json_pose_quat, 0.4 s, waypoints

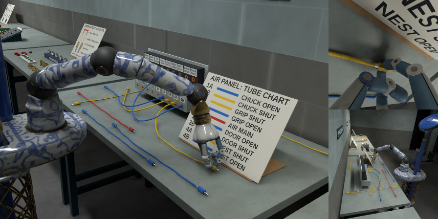R 455 -549 22, 2 -37 -93, 6 -93 37, 18, tips 0 29 103, 10 2 144, -11 3 145. Base. Camera -276 -1269 609, 55 76 -36, 81 -58 2
{"arm": {"position": [0.455, -0.549, 0.022], "rotation": [0.189, 0.981, 0.029, 0.005], "gripper": 0.018, "thumb": [0.000, 0.029, 0.103], "index": [0.010, 0.002, 0.144], "middle": [-0.011, 0.003, 0.145]}, "base": [0.000, 0.000, 0.000]}

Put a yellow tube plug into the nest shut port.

{"arm": {"position": [0.433, -0.493, 0.080], "rotation": [0.177, 0.977, 0.115, 0.019], "gripper": 0.017, "index": [-0.011, 0.001, 0.132], "middle": [0.010, 0.000, 0.133]}}
